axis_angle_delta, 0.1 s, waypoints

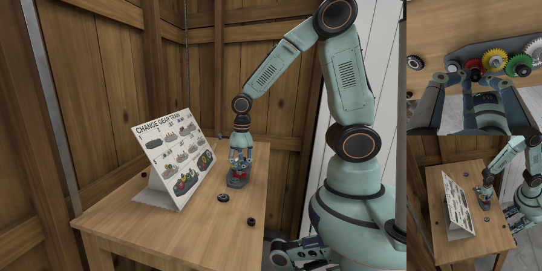R 317 15 62, 0 0 -100, -64 -77 0, 16, tips 0 -15 145, -1 18 142, -10 -12 138. Base. Camera 216 718 404, 33 -90 -29, -94 -34 -2

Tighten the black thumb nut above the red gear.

position: 0.0 -0.1 0.0; rotation: -0.03 0.19 0.98 0.4; gripper: 0.2; thumb: 0.0 0.3 -0.1; index: -0.1 -0.4 -0.1; middle: -0.2 0.6 0.4
base: 0.0 0.0 0.0
